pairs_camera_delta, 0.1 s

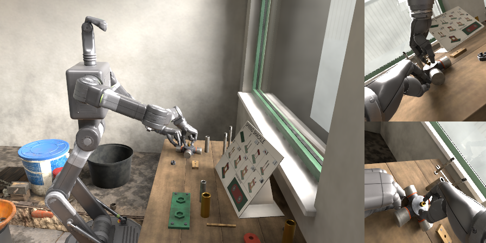R 38 128 1687, -3 95 31, 90 -11 42, 13, tips 15 27 124, 15 66 126, 6 44 72, -10 41 63, -22 40 56. L -19 147 1746, 44 90 -2, -84 42 35, 0, tips 14 -40 123, 23 -49 125, 6 -49 125, -10 -41 60, -21 -40 54. Base. Camera 739, 3 -94 -33

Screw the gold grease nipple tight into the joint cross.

R: position x=+1 y=+0 z=-1 rotation rx=+1.1 ry=-22.1 rz=-7.5 grip=-1 thumb thumb_x=+0 thumb_y=-1 thumb_z=+0 index index_x=+0 index_y=+0 index_z=+0 middle middle_x=+0 middle_y=+0 middle_z=+1 ring ring_x=+0 ring_y=+0 ring_z=+2 little little_x=+0 little_y=+0 little_z=+2 | L: position x=+0 y=+0 z=+0 rotation rx=+0.0 ry=+0.0 rz=+0.1 thumb thumb_x=+0 thumb_y=-3 thumb_z=-1 index index_x=+0 index_y=+2 index_z=-1 middle middle_x=+0 middle_y=+1 middle_z=+0 ring ring_x=+0 ring_y=+0 ring_z=+0 little little_x=+0 little_y=+0 little_z=+0 | base forward=+0 left=+0 turn_left=+0.0
